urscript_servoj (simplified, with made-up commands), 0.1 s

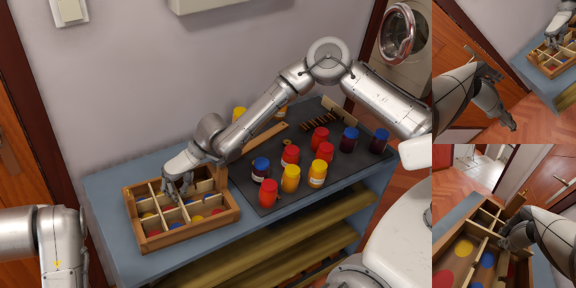R joints 109 23 -115 92 108 -9 12, 633 157 72, -2 8 -100, 33 94 7, 0, tips 17 42 135, 27 58 137, 7 59 135, -11 47 60. L joints 20 79 14 111 88 -87 7, 547 517 266, 0 0 -100, -94 34 0, 104, tips 9 10 133, 25 -112 135, 7 -113 135, -11 -113 131. Torso joints 635. Base. Camera 18 555 944, 55 -49 -68, -65 -76 2
right: servoj([1.9059, 0.3950, -2.0135, 1.6021, 1.8798, -0.1631, 0.2038])
right: rq_move(254)
right: set_thumb([0.017, 0.042, 0.135])
right: set_index([0.027, 0.058, 0.137])
right: set_middle([0.007, 0.059, 0.135])
right: set_ring([-0.011, 0.047, 0.060])
left: servoj([0.3438, 1.3863, 0.2420, 1.9388, 1.5348, -1.5191, 0.1195])
left: rq_move(0)
left: set_thumb([0.009, 0.010, 0.133])
left: set_index([0.025, -0.112, 0.135])
left: set_middle([0.007, -0.113, 0.135])
left: set_ring([-0.011, -0.113, 0.131])
set_torso([0.635])
set_base([0.000, 0.000, 0.0000])

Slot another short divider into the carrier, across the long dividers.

right: servoj([1.8897, 0.3838, -2.0183, 1.5875, 1.8747, -0.1590, 0.2014])
right: rq_move(255)
right: set_thumb([0.019, 0.068, 0.125])
right: set_index([0.023, 0.045, 0.132])
right: set_middle([0.006, 0.047, 0.129])
right: set_ring([-0.011, 0.046, 0.060])
left: servoj([0.3495, 1.3857, 0.2352, 1.9333, 1.5341, -1.5186, 0.1171])
set_base([0.000, 0.000, 0.0002])
